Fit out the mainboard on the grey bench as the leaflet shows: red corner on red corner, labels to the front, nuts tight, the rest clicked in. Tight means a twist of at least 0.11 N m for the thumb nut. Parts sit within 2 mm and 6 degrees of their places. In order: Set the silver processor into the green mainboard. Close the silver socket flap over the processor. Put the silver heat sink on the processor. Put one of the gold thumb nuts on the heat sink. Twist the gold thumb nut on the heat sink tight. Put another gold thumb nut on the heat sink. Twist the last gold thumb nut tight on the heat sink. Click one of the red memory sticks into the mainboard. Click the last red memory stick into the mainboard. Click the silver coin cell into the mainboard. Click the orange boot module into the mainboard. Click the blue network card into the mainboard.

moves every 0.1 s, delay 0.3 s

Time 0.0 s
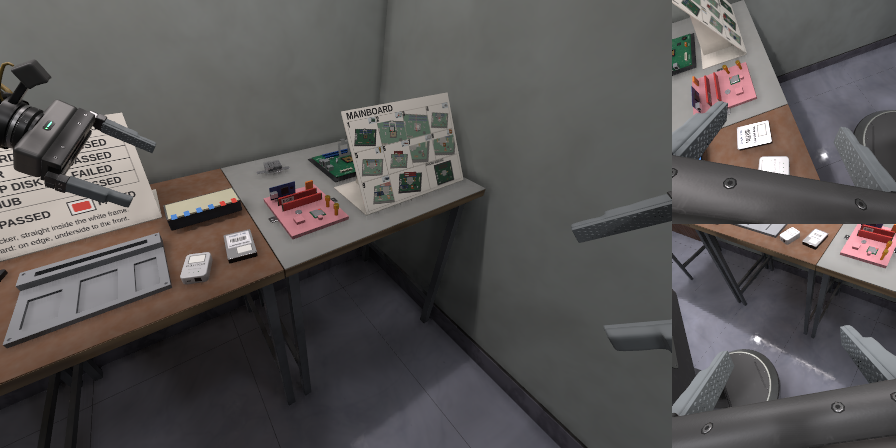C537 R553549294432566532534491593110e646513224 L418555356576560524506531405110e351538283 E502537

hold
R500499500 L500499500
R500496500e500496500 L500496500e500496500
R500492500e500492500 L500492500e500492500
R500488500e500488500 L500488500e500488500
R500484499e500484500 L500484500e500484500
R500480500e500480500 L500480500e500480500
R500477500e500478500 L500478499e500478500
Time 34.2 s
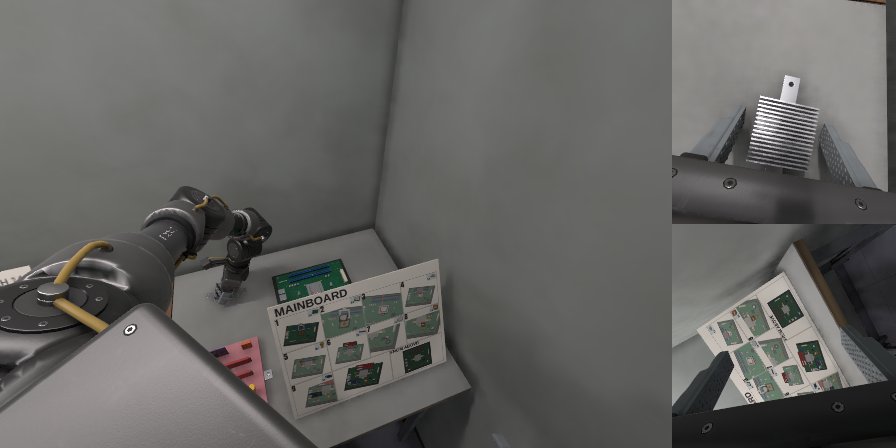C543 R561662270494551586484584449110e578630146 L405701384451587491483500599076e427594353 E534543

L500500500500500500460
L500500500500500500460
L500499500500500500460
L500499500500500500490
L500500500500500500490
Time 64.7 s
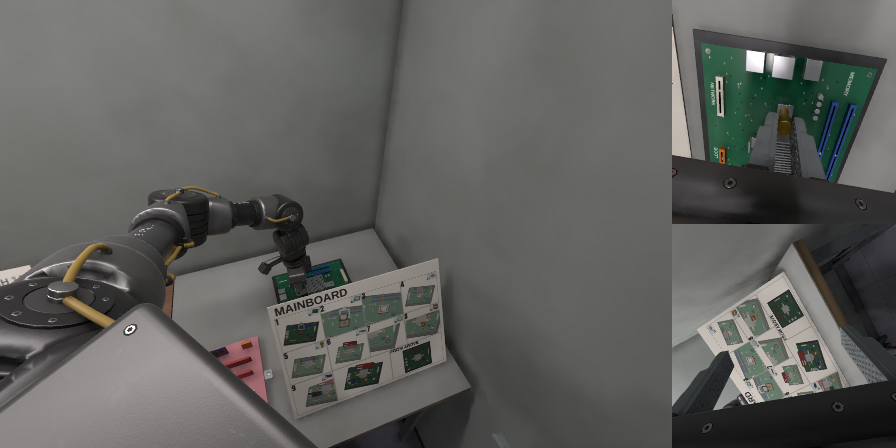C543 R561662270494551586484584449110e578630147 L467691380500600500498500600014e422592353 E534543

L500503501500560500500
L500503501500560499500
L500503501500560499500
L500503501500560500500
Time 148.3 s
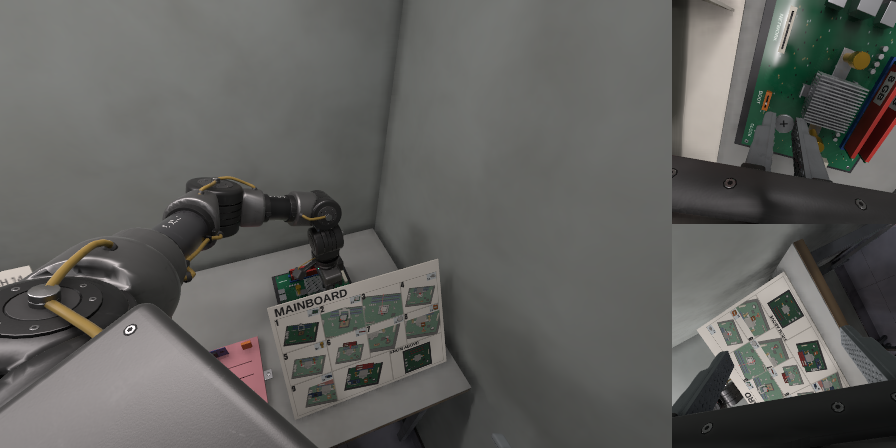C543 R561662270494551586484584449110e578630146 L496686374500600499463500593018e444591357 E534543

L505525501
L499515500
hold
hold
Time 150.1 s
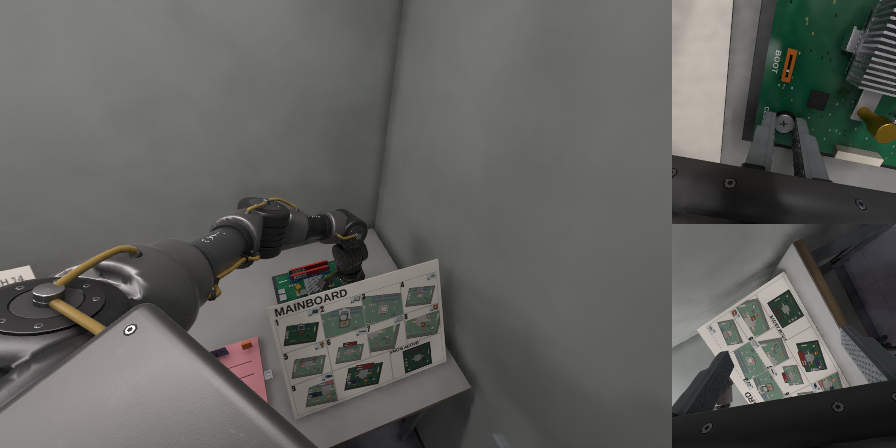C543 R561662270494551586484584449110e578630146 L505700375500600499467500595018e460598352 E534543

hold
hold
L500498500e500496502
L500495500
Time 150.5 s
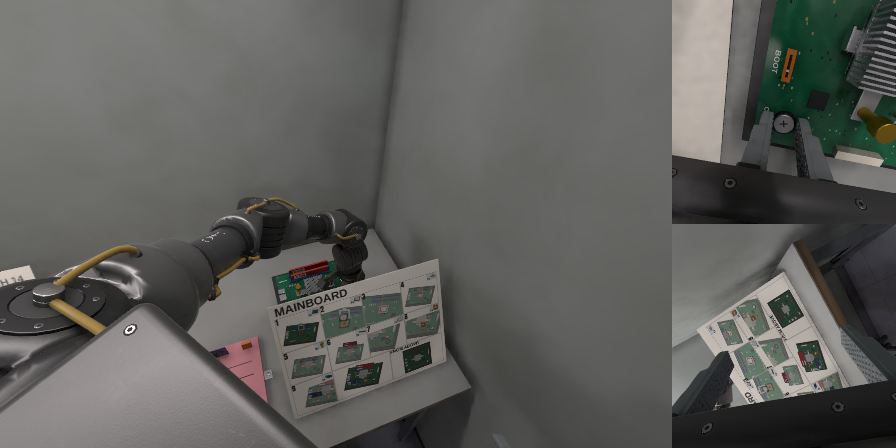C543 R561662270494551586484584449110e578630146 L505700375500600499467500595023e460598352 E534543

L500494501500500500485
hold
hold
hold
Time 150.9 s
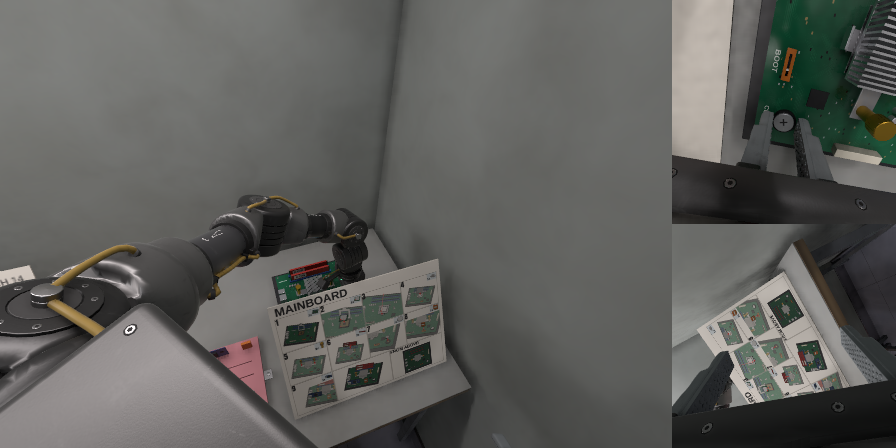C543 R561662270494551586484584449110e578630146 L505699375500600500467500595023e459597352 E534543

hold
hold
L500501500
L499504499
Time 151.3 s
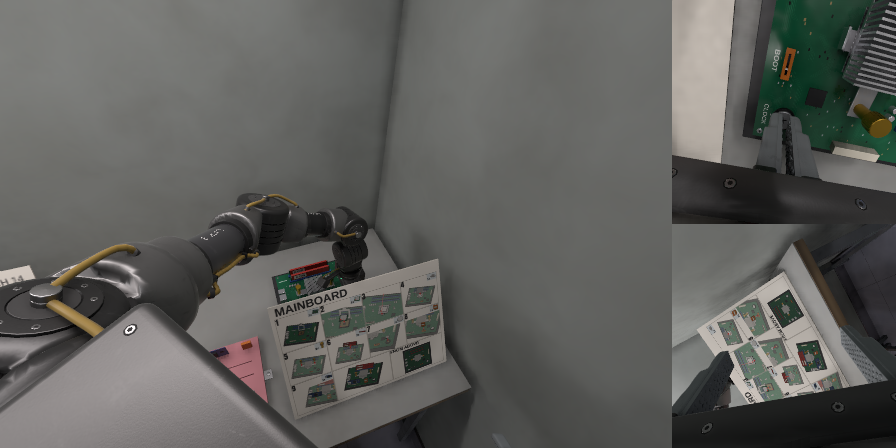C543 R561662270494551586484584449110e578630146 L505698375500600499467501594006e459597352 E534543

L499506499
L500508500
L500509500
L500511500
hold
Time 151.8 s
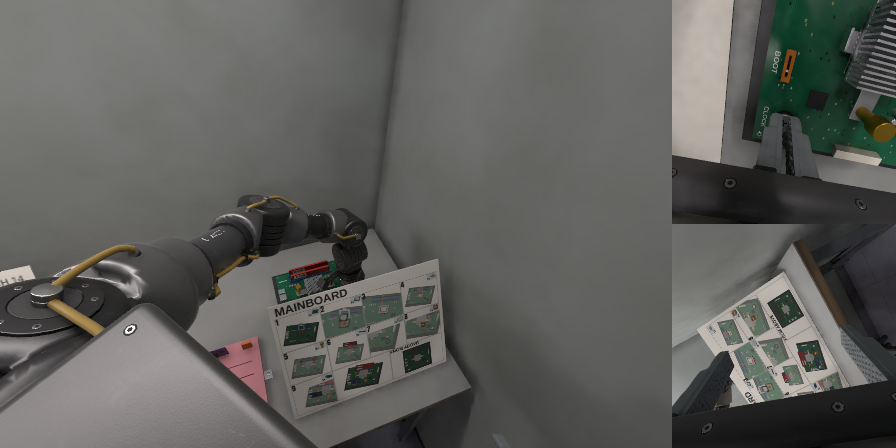C543 R561662270494551586484584449110e578630147 L505700376500600499467500594006e460598352 E534543

hold
L500508500
L500504500
L499501500
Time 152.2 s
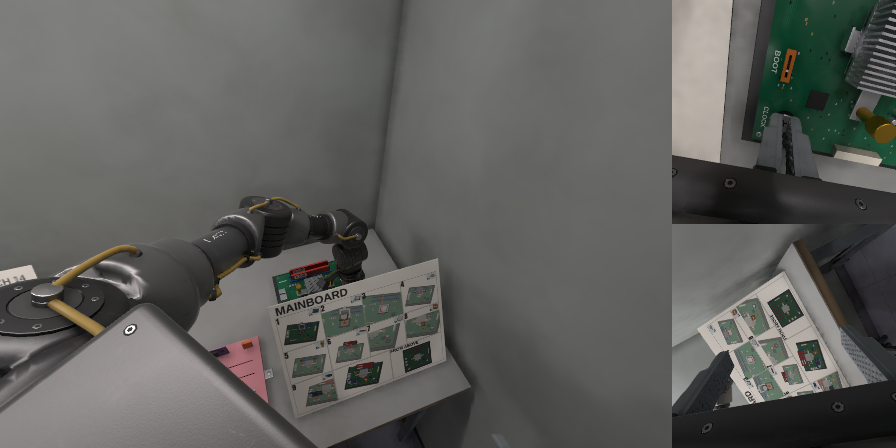C543 R561662270494551586484585449110e578630147 L505700376500600500467500594006e461598353 E534543

hold
hold
L500501500
hold
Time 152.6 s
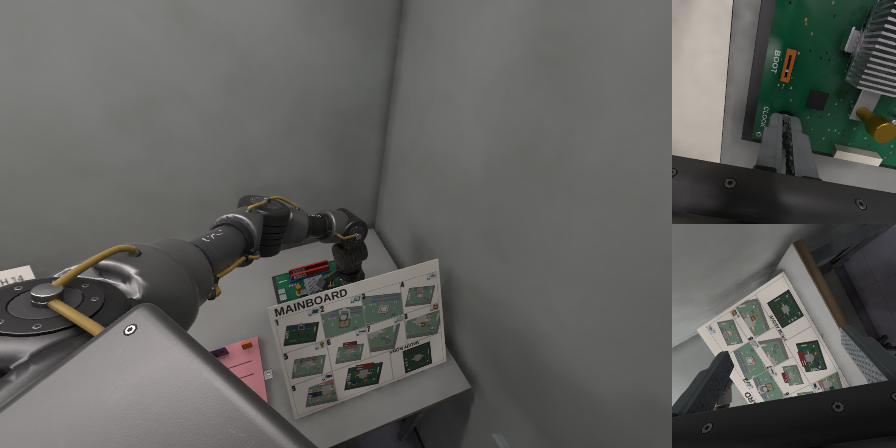C543 R561662270494551586484584449110e578630146 L505700375500600499467501595006e460597352 E534543

L500495500
L499484500
L490471498500500500514
L475463493
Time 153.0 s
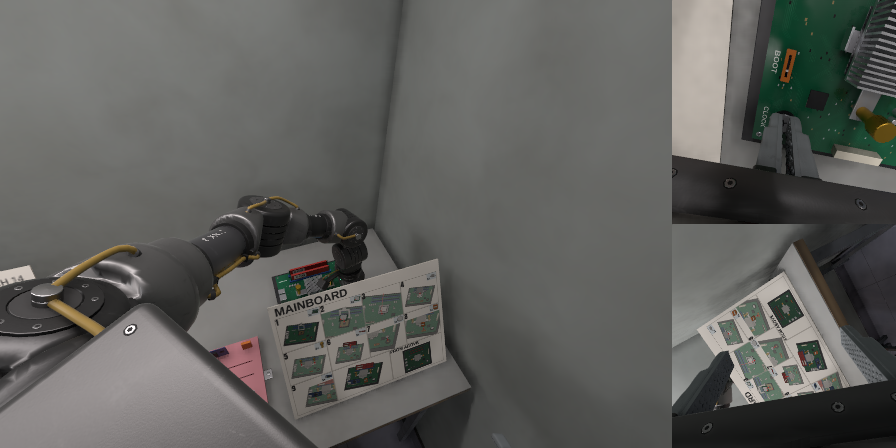C543 R561662270494551586484584449110e578630146 L505699375500600499467501595006e459597352 E534543

L459467489
L445480485e439486504
L438493483e437489498
L437499483e437489493
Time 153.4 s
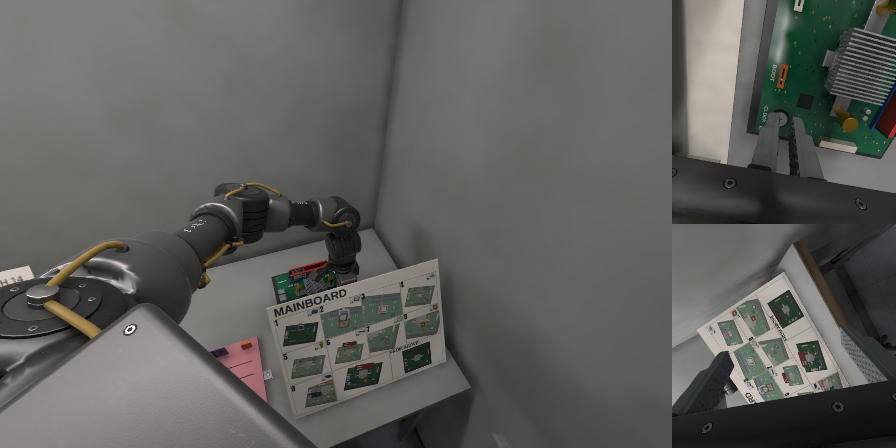C543 R561662270494551586484584449110e578630146 L495686373500600500467500595020e444591357 E534543

L438500483
L439500483
L438500482500501500500
L438500482
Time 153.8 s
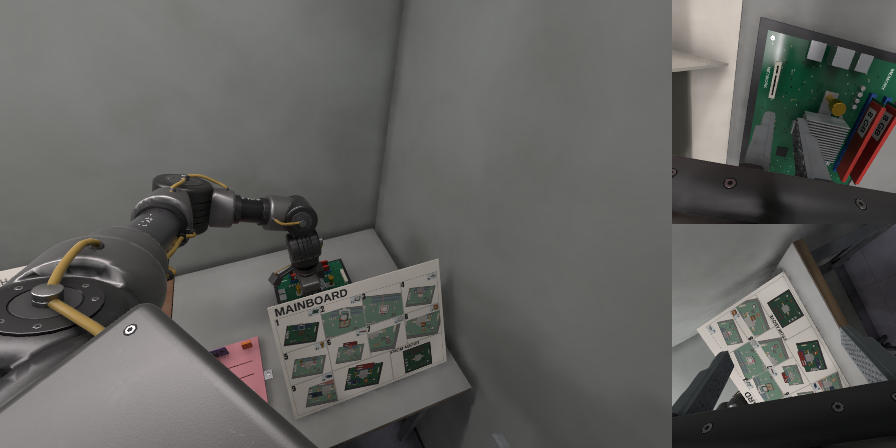C543 R561662270494551586484584449110e578630146 L470684366500600500467500594020e418586354 E534543

L441500478
L447500469
L462504459
L482510452
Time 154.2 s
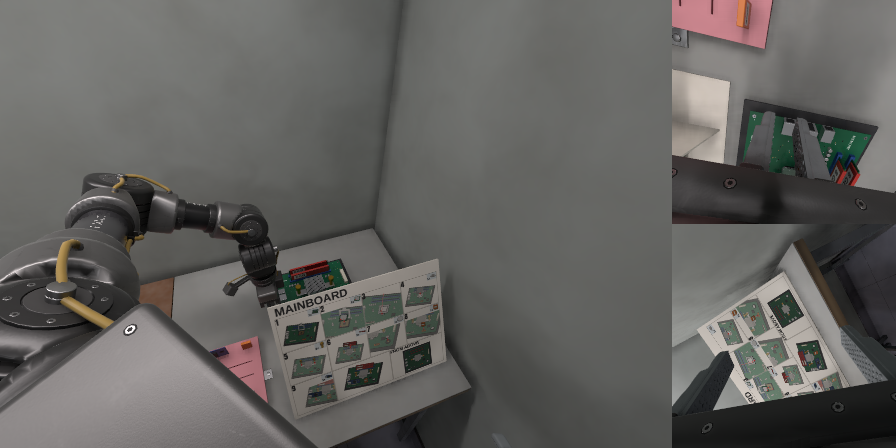C543 R561662270494551586484584449110e578630146 L444684358500600500468500595020e396580346 E534543

L496516459
L501520477
L501518492
hold
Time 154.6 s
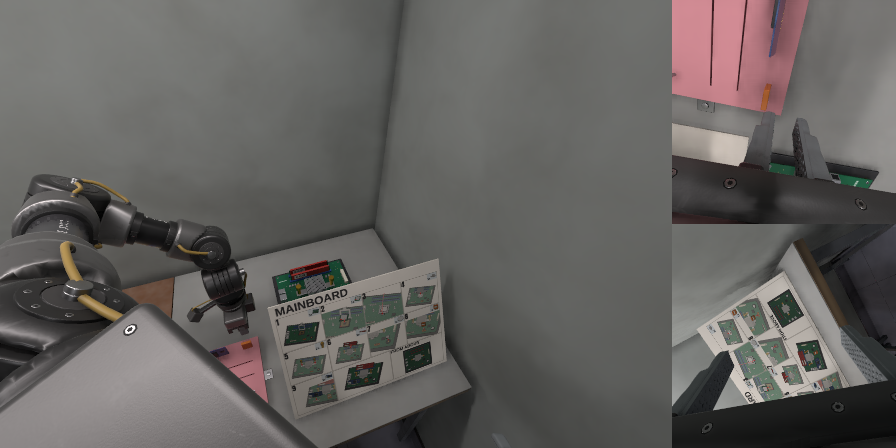C543 R561662270494551586484584449110e578630146 L434688341500600500468500595020e386579339 E534543

hold
hold
L500500500
L501504500500499500500
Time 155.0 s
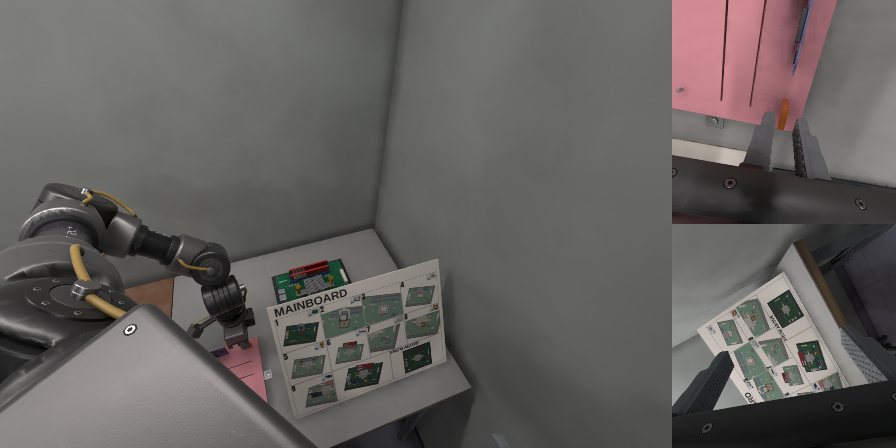C543 R561662270494551586484584449110e578630146 L434692338500600500468500595020e387582338 E534543

L501510500
L501514500500499500500e505506502
L500514500e506506502
L501510500
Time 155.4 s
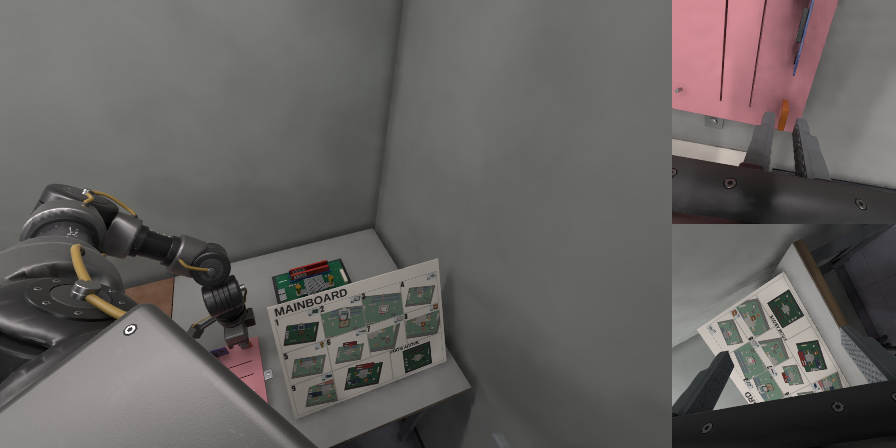C543 R561662270494551586484584449110e578630146 L434694339500600500467500594020e388583339 E534543

L500505499
hold
hold
L500500500500500500480
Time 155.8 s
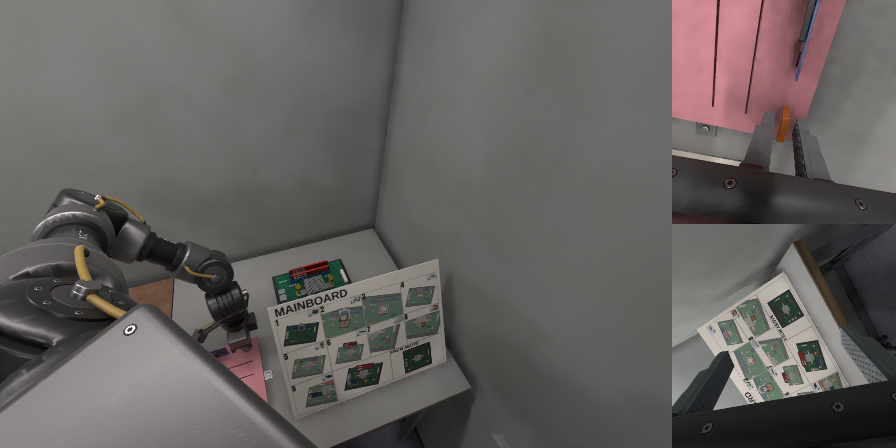C543 R561662270494551586484584449110e578630146 L435699338500600500467500594020e390585339 E534543

hold
hold
hold
hold
hold
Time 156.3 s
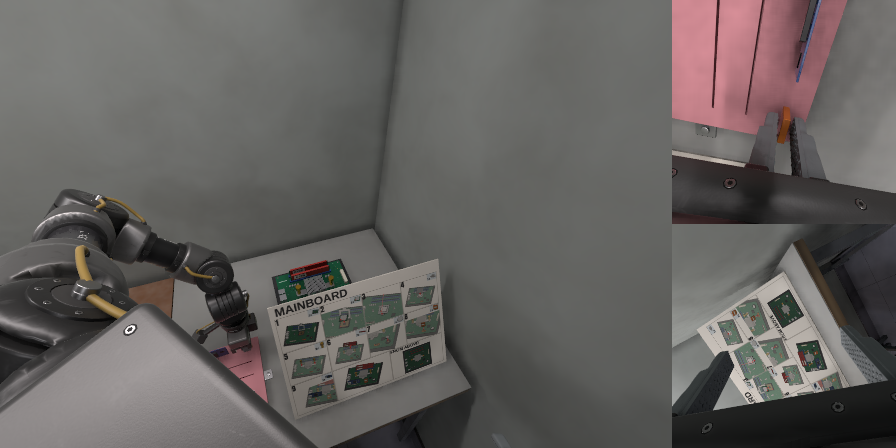C543 R561662270494551586484584449110e578630146 L435699338500600500467500594006e390585339 E534543

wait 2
L500488500
L500475501500501500500
L500460507500507499500
L500454514500517500500
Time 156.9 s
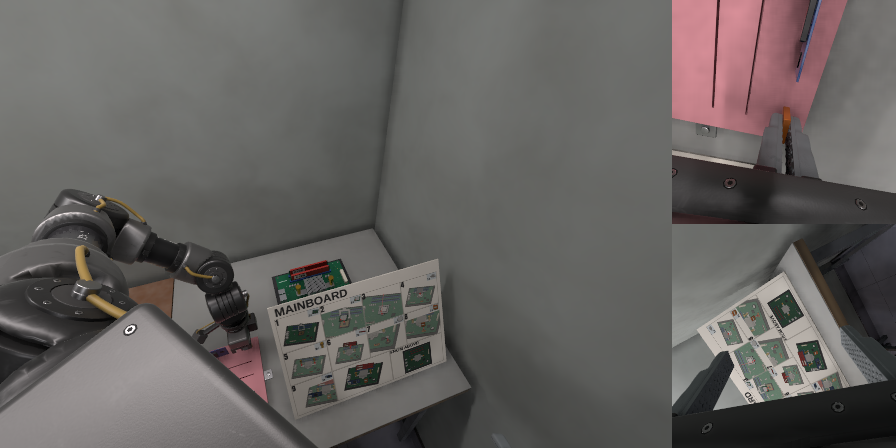C543 R561662270494551586484584449110e578630146 L435697338500600500467500594006e389584339 E534543

L500464527500532500500
L503480538500546500500
L510493538500553500500
L519498532500554500500
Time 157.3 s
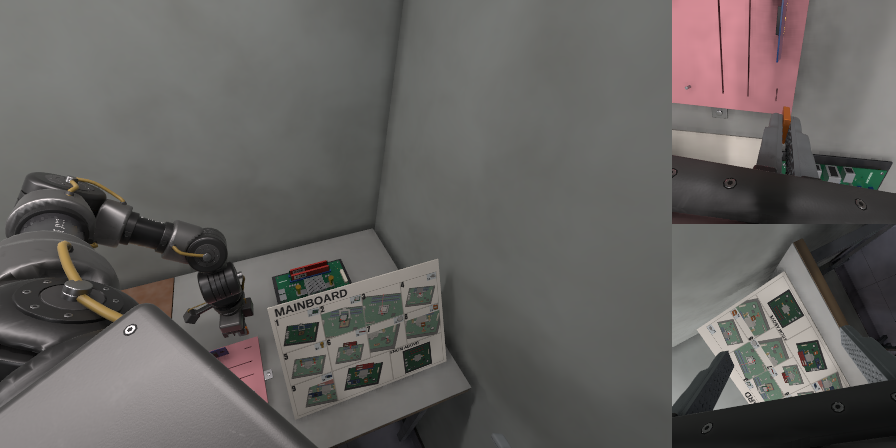C543 R561662270494551586484584449110e578630146 L435681345501600500492500600006e385575340 E534543

L529500523501554501500e528507519
L537500516501553500500
L543499512501554500500
L545499510501555500500
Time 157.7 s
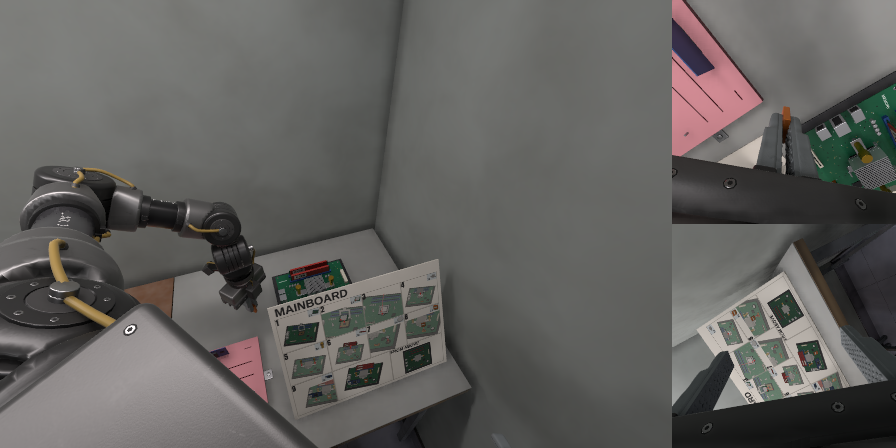C543 R561662270494551586484584449110e578630146 L442679358501600499564500577006e393576345 E534543

L545500509501554500500
L545500509501554500500
L547500509501555500500e545502516
L546500509500554500500e546498515
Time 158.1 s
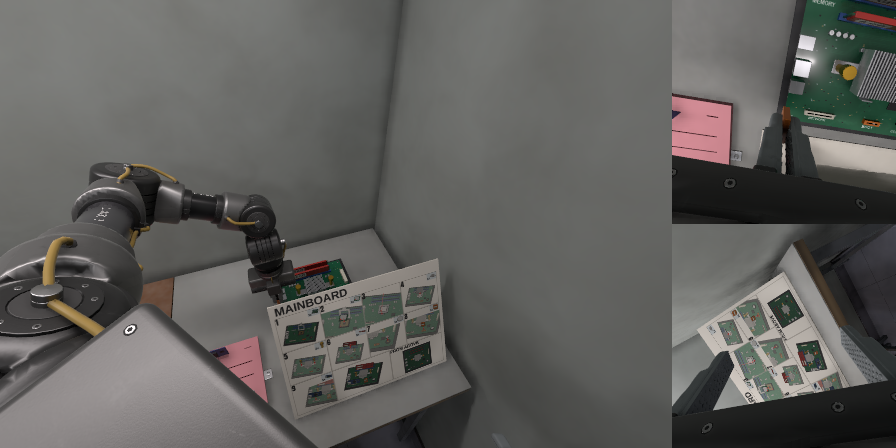C543 R561662270494551586484584449110e578630146 L460679362500600500600500509006e408579353 E534543

L546502509500554500500
L544507508501552500500
L538517507501545500500
L530526506500536500500
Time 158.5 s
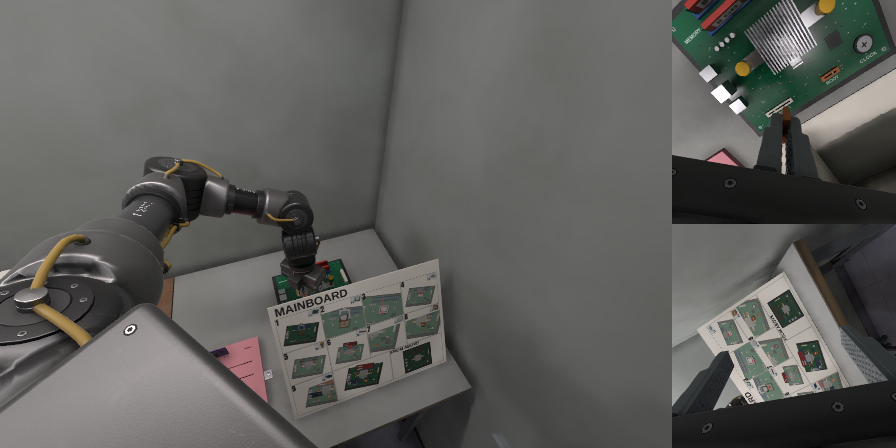C543 R561662270494551586484584449110e578630146 L480679366500600499576499435006e427580359 E534543

L517528503500521499500
L506524501501508499500
L499514500
hold
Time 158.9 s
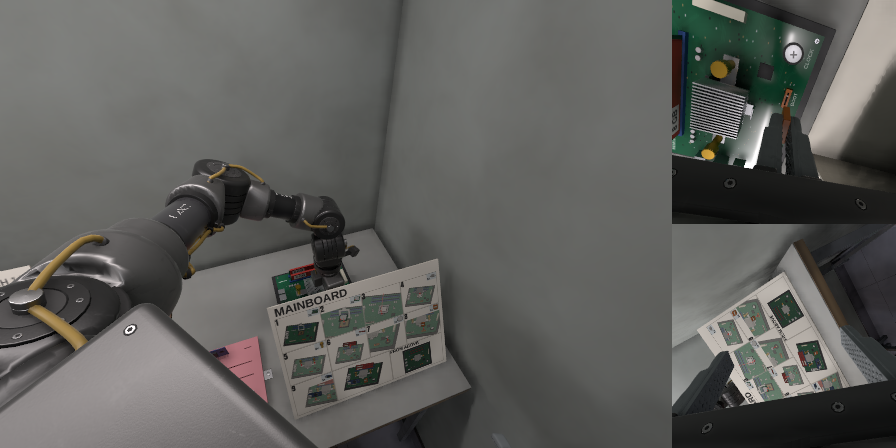C543 R561662270494551586484584449110e578630146 L492688369500600499534499406006e443585359 E534543

hold
hold
hold
hold
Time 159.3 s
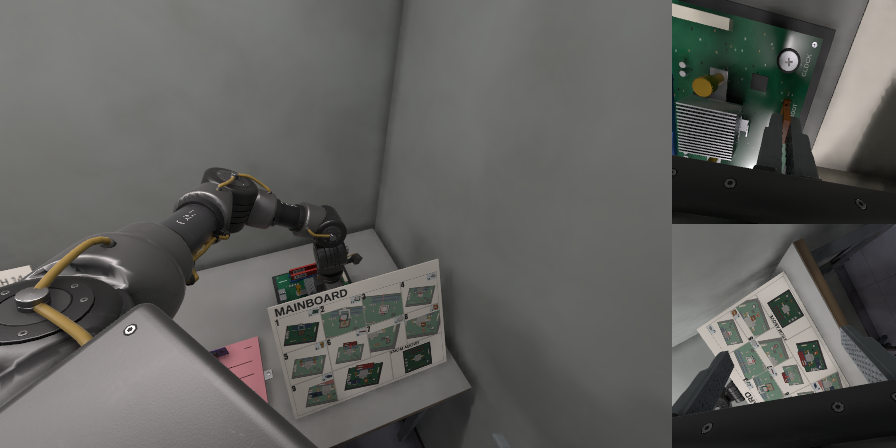C543 R561662270494551586484584449110e578630146 L493692369501600500533500405006e444587358 E534543

L500502500
L499505500499501500500
L500506499
L500505500500500500500
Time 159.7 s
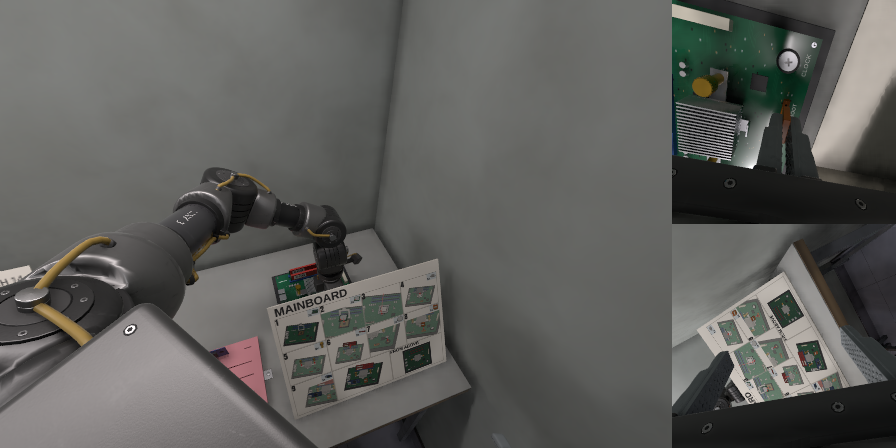C543 R561662270494551586484584449110e578630146 L493692369501600500533500406006e444587358 E534543

L501503500
L501502500
hold
L502501501
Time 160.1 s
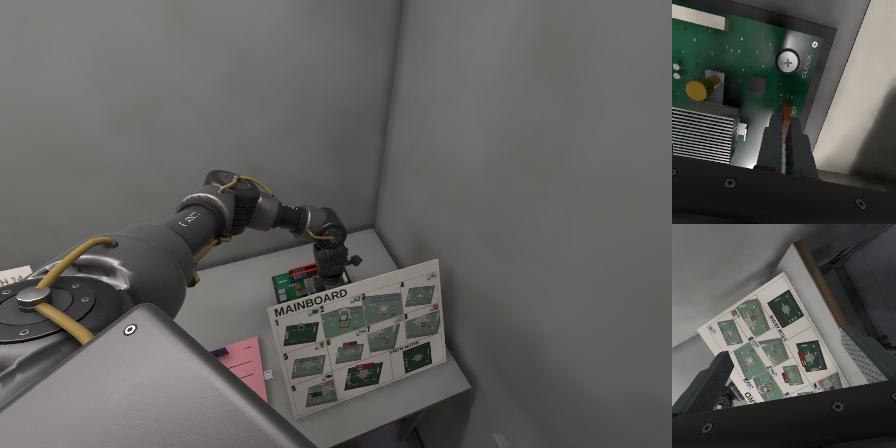C543 R561662270494551586484584449110e578630146 L493694369501600500532500405006e444588358 E534543

hold
hold
hold
L501501500
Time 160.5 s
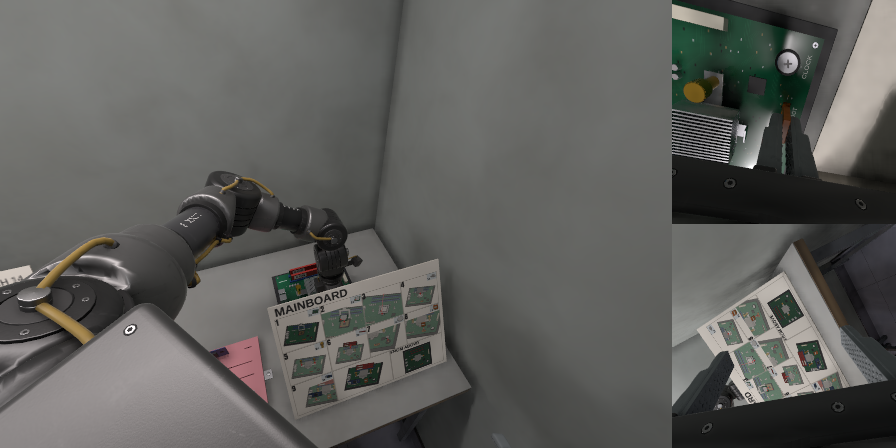C543 R561662270494551586484584449110e578630146 L493695369500600499532499405006e446588358 E534543

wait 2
L500503500
L500506500
L500509500
L500511500
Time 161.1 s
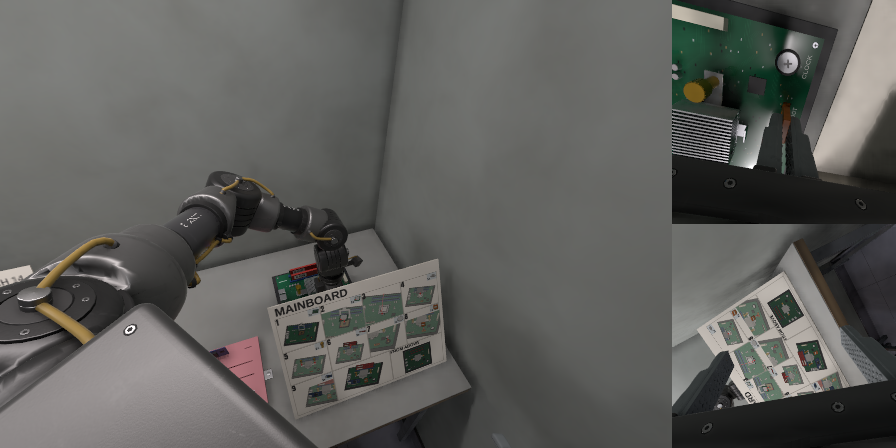C543 R561662270494551586484584449110e578630146 L493695369500600500532500405006e445588358 E534543

L500511500
hold
L500507500
L500503500
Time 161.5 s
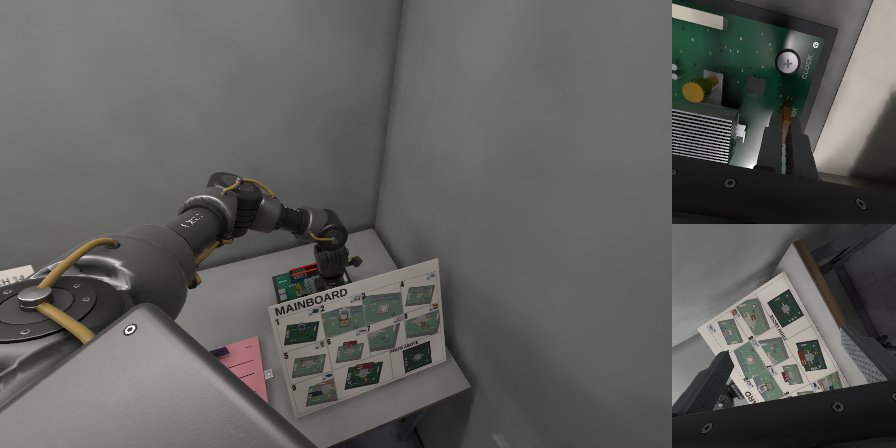C543 R561662270494551586484585449110e578630147 L493695370500600500532500405006e446589358 E534543

L500500500
L500498500
L500497500
hold
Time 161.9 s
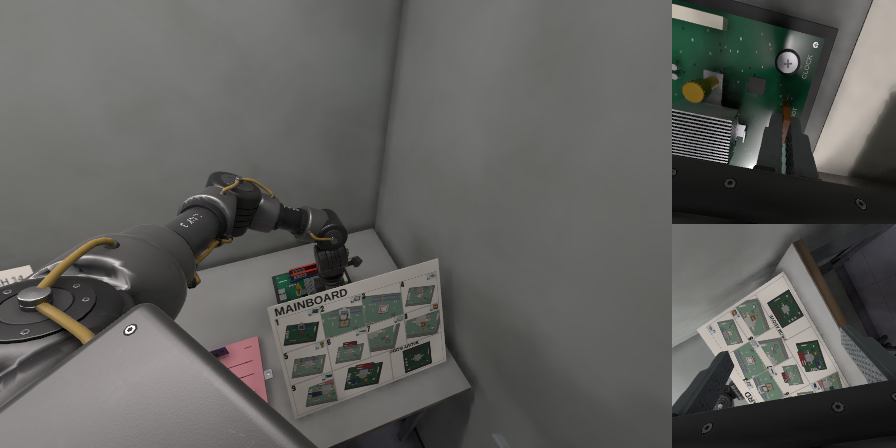C543 R561662270494551586484584449110e578630146 L493695369500600500532500405006e445589357 E534543

hold
L501497500500500500510
hold
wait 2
L499500499
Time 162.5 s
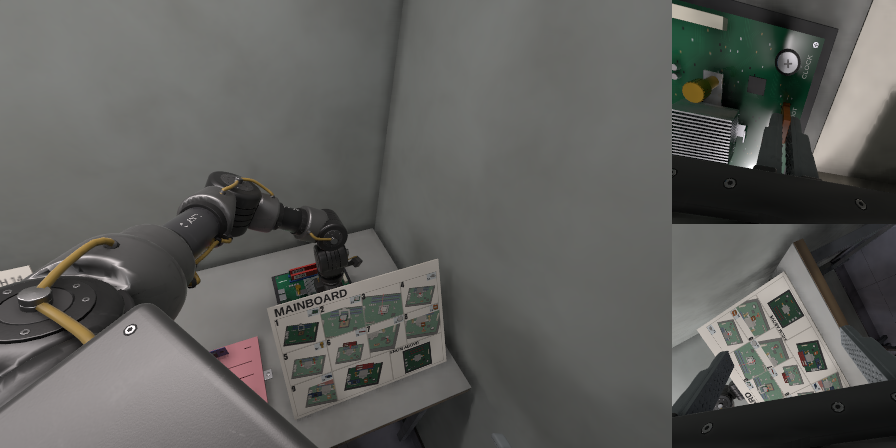C543 R561662270494551586484584449110e578630146 L493695368500600500532500405007e445589357 E534543

hold
hold
hold
hold
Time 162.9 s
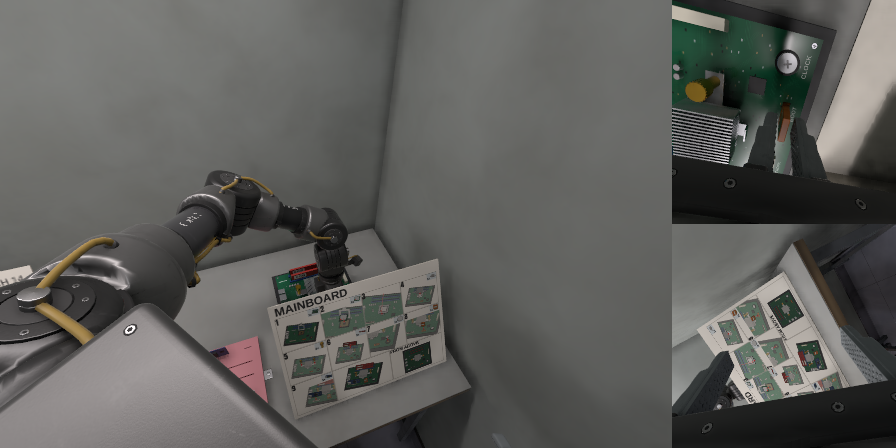C543 R561662270494551586484584449110e578630146 L493694369500600500532500405016e445588358 E534543

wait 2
L499488500
L495476500500500500504
L475474501
L453481500
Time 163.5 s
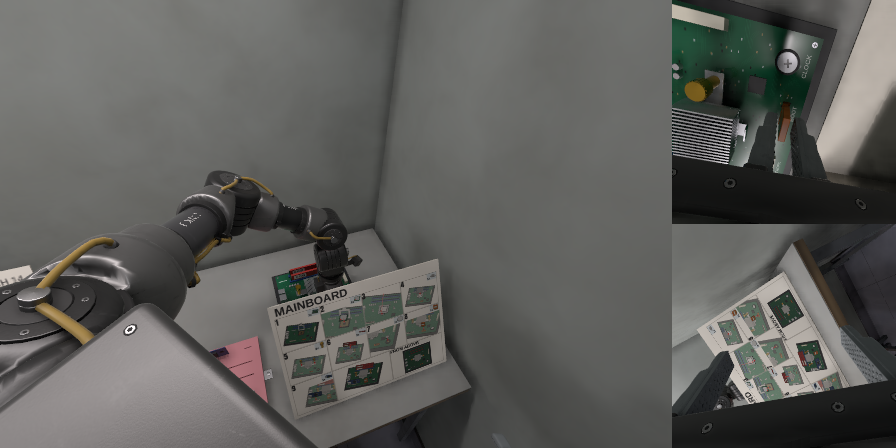C543 R561662270494551586484584449110e578630146 L493693368500600500532500405016e444587358 E534543

L437489501
L434496501
L432500501
L435500499e448486485
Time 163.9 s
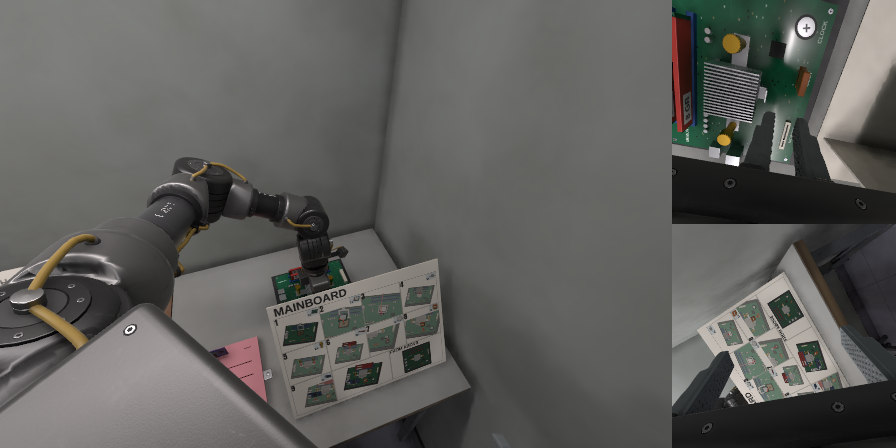C543 R561662270494551586484584449110e578630146 L476684369500600500532500405020e427580359 E534543

L437500491e450485482
L439500482
L445500468
L453500456
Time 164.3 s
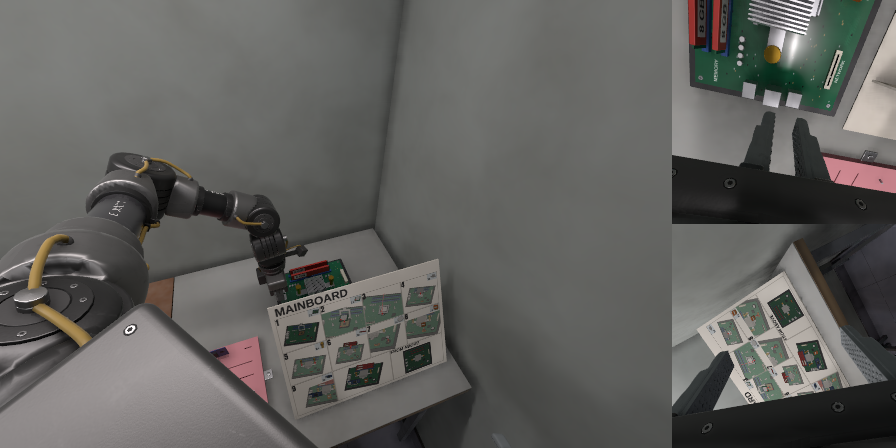C543 R561662270494551586484584449110e578630146 L449684368500600500532500405020e404575352 E534543

L459500449
L462501447
L465503449
L468506453
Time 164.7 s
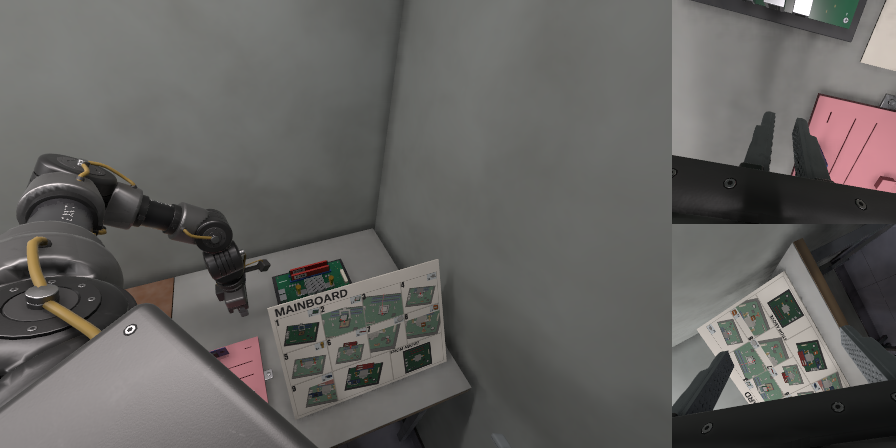C543 R561662270494551586484584449110e579630146 L428684351500600500532500405020e386570341 E534543

L476512467
L486515481
L495511493
hold
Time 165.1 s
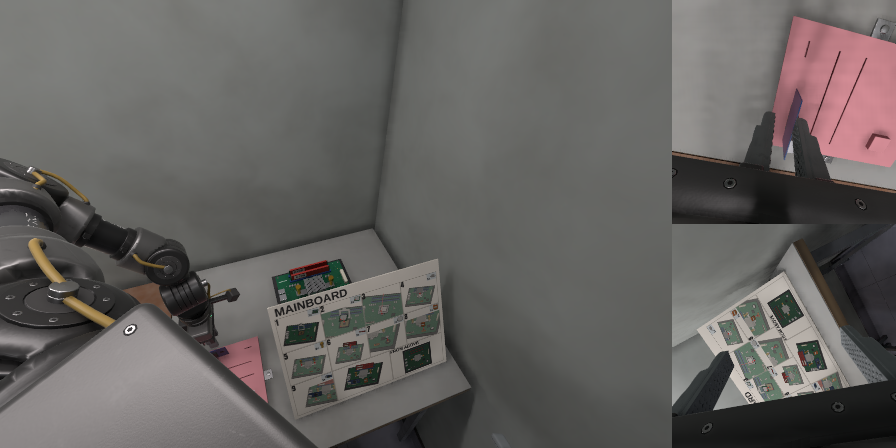C543 R561662270494551586484584449110e578630146 L415687333500600500532500405020e376567333 E534543

hold
hold
L500506499
L500513500
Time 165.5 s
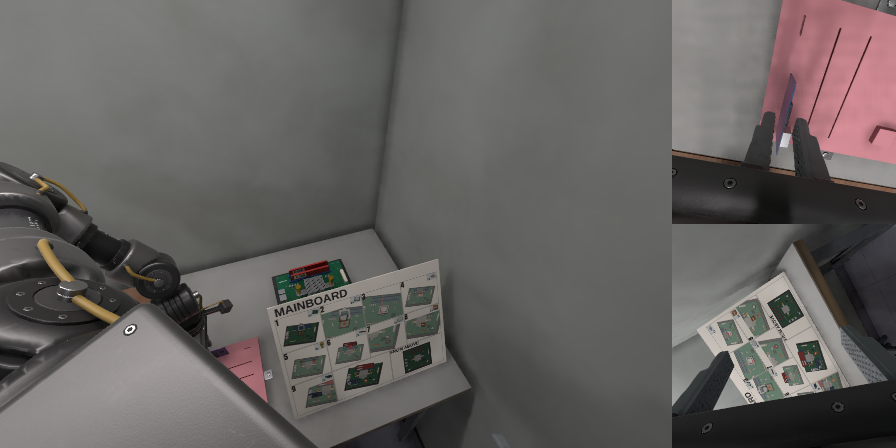C543 R561662270494551586484584449110e578630146 L413690331500600500532500405020e376568332 E534543

L500516500
L501514500
L500508500
hold
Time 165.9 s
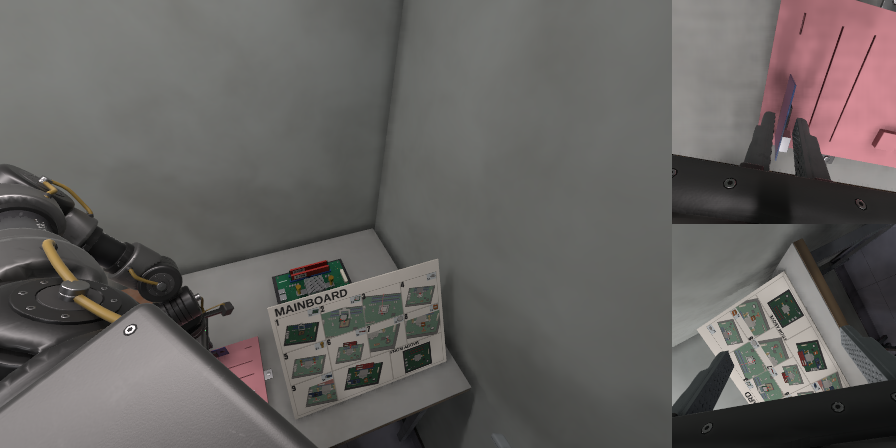C543 R561662270494551586484584449110e578630146 L413694331500600500532500405020e378571334 E534543

hold
L500499500500500500480
hold
L501500500
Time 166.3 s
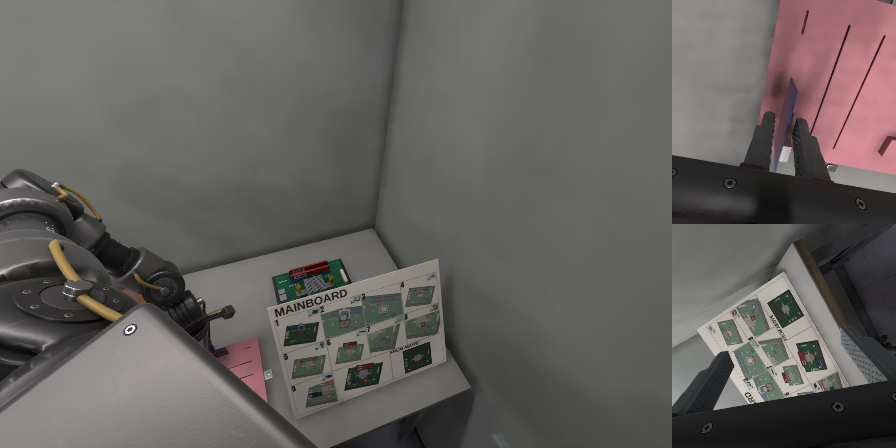C543 R561662270494551586484584449110e578630146 L413696331500600500532500405020e379573334 E534543

hold
hold
hold
L500488500
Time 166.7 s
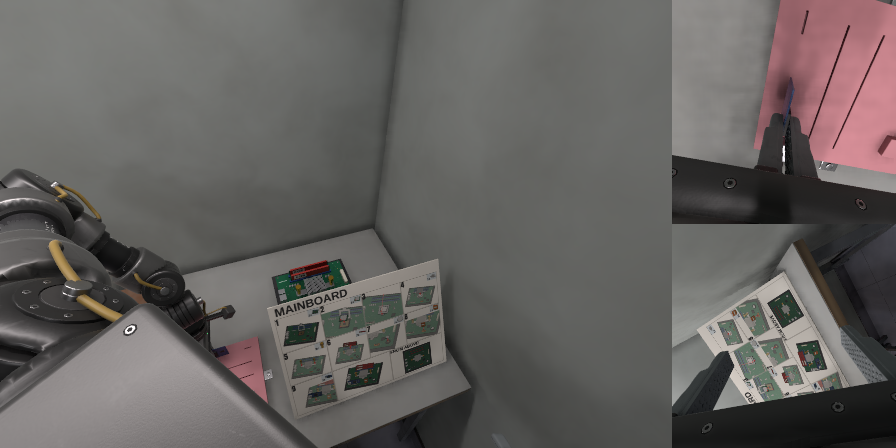C543 R561662270494551586484584449110e578630146 L413696331500600500532500405005e379573334 E534543

L502473502
L508459511
L516454521
L527465535
L536481546e523505523
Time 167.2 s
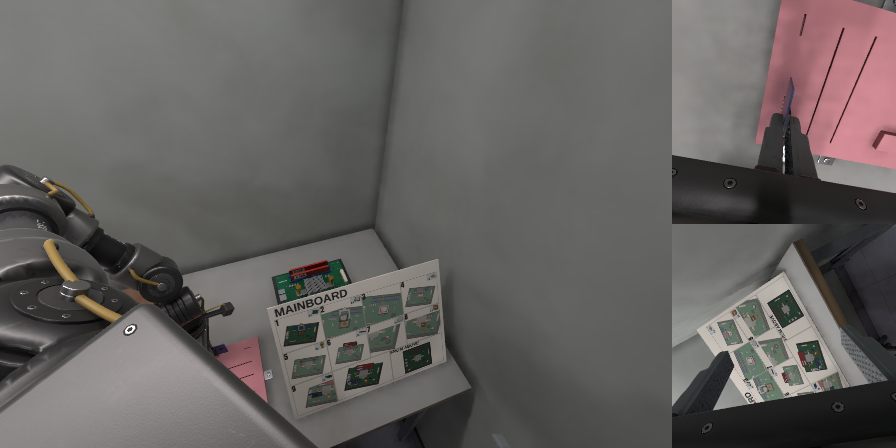C543 R561662270494551586484584449110e578630146 L414689331500600500532500405005e375567332 E534543

L540493553e534511531
L541498555e539512532
L541500553e542511531
L543499550
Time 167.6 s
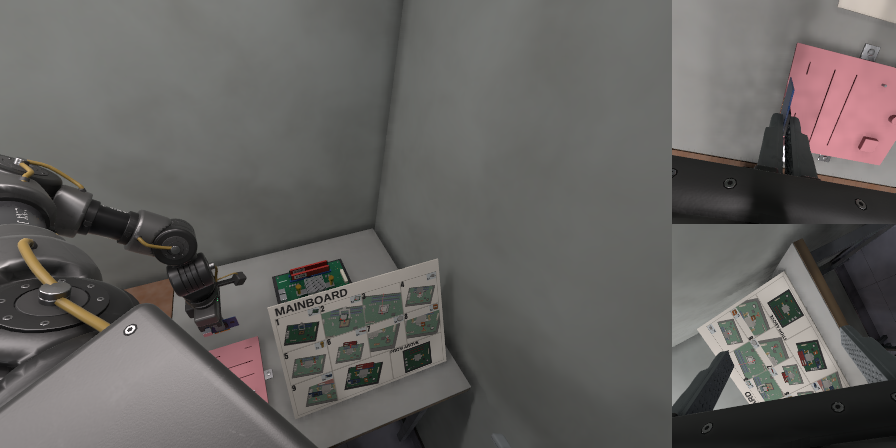C543 R561662270494551586484584449110e578630147 L426676347501600500532500405005e382566340 E534543

L549499538
L556500523
L557501497
L554504477
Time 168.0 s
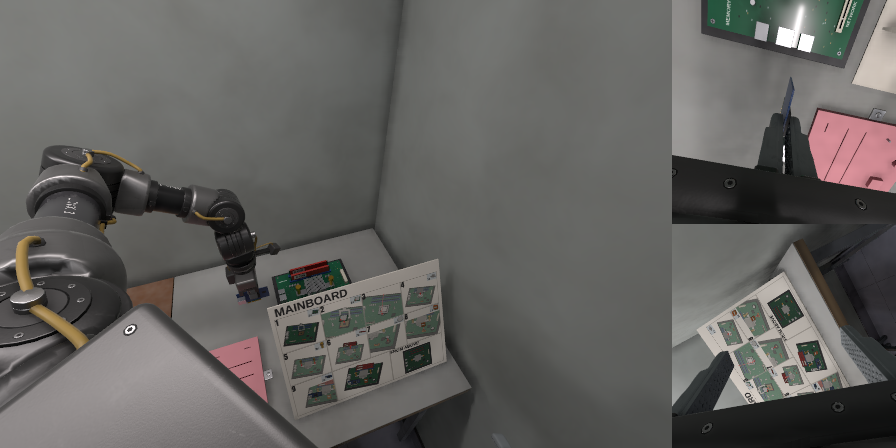C543 R561662270494551586484584449110e578630146 L444676368500600499532499405005e401571351 E534543

L544515472
L531526478
L517530487
L506527496
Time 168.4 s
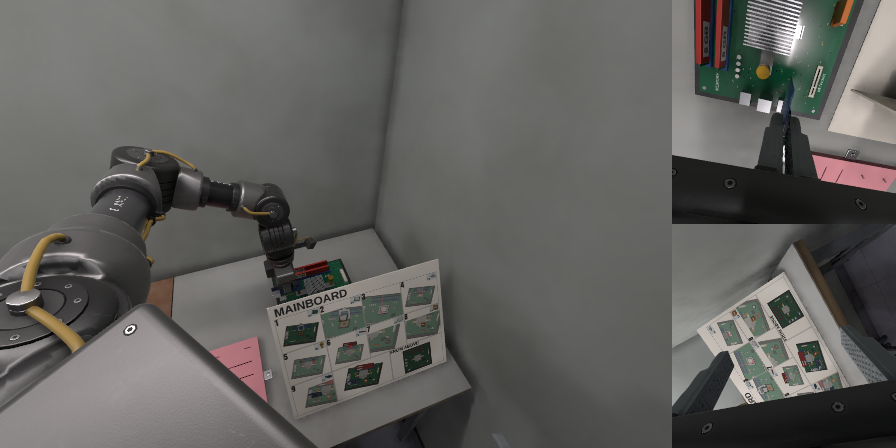C543 R561662270494551586484584449110e578630146 L467678366500600500532500405005e417577357 E534543

L500516500
hold
hold
hold
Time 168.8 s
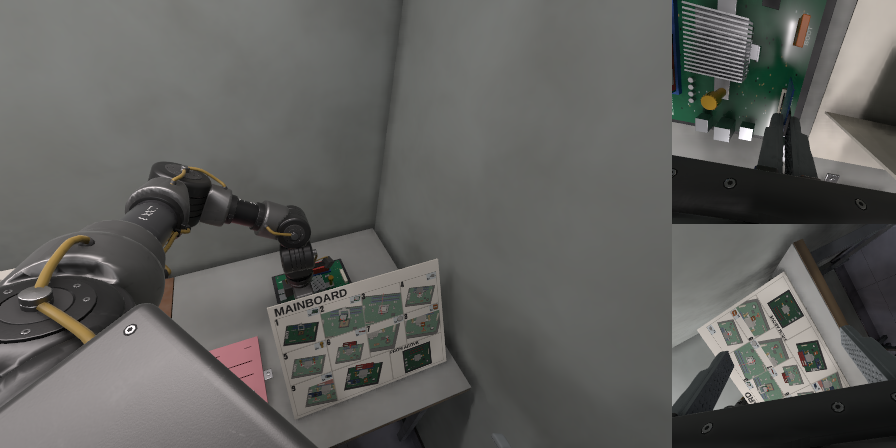C543 R561662270494551586484584449110e578630146 L473689361500600499532499405005e423584356 E534543

hold
hold
L499503500
L498505499
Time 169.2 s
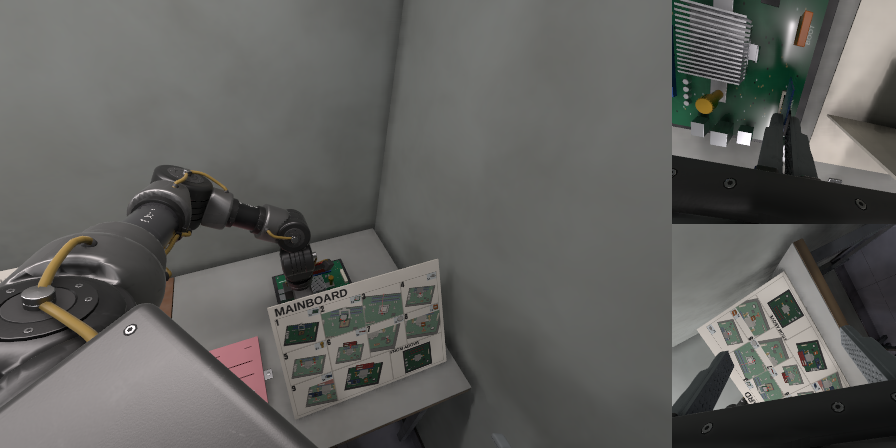C543 R561662270494551586484584449110e578630146 L473689361500600500532500405005e423584357 E534543

L499505499
L500504500
L501503500
hold
